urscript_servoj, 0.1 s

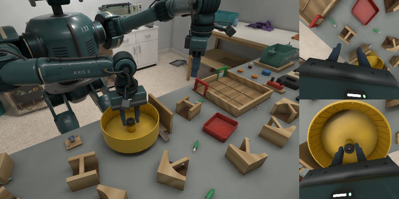R joints 98 9 -96 73 98 -87 87, 510 -1 75, 1 -1 -100, -39 -92 0, 35. L joints 114 29 -104 57 -72 100 -124, 579 245 210, 0 0 -100, 48 -88 0, 48. Torso joints 259. Base. Camera 880 -225 477, -61 52 -59, 66 75 -2
servoj([1.7063, 0.1609, -1.6811, 1.2773, 1.7160, -1.5269, 1.5112]) # right
rq_move(174) # right
servoj([1.9837, 0.5077, -1.8118, 1.0003, -1.2496, 1.7398, -2.1626]) # left
rq_move(143) # left
set_torso([0.259])
set_base([0.000, 0.000, 0.0000])

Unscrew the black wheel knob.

servoj([1.7068, 0.1631, -1.6842, 1.2794, 1.7179, -1.5233, 1.4205]) # right
rq_move(200) # right
servoj([1.9827, 0.5081, -1.8120, 1.0014, -1.2500, 1.7382, -2.1622]) # left
